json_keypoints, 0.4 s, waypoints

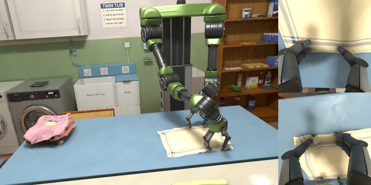R 650 1 870, 0 -3 -100, 0 -100 3, 60, tips 0 -41 145, 12 35 147, -12 36 147. L 413 -6 869, -1 1 -100, -6 -100 -1, 69, tips 0 44 146, 12 -43 146, -12 -43 147. Base. Camera 1483 -430 1458, -95 7 -31, 9 99 -6
{"right": {"points": [650.0, 4.5, 989.6, 650.2, 41.1, 868.5, 650.0, -38.8, 870.8], "thumb": [0.0, -41.5, 145.5], "index": [11.5, 35.2, 146.5], "middle": [-11.5, 35.9, 146.5]}, "left": {"points": [413.5, -6.8, 989.0, 410.1, -50.3, 868.7, 415.4, 38.7, 869.3], "thumb": [0.0, 43.6, 145.8], "index": [11.5, -42.6, 146.3], "middle": [-11.5, -42.6, 146.6]}, "base": [0.0, 0.0, 0.000]}

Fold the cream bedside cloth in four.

{"right": {"points": [648.8, 6.0, 1005.2, 650.0, 59.2, 883.0, 649.6, -56.6, 887.5], "thumb": [0.0, -58.9, 145.5], "index": [11.5, 57.6, 146.7], "middle": [-11.5, 58.1, 146.6]}, "left": {"points": [412.3, -4.7, 1003.0, 412.6, -50.7, 883.4, 412.6, 39.3, 882.6], "thumb": [0.0, 44.5, 145.9], "index": [11.5, -42.8, 146.3], "middle": [-11.5, -43.3, 146.8]}, "base": [0.0, 0.1, 0.000]}
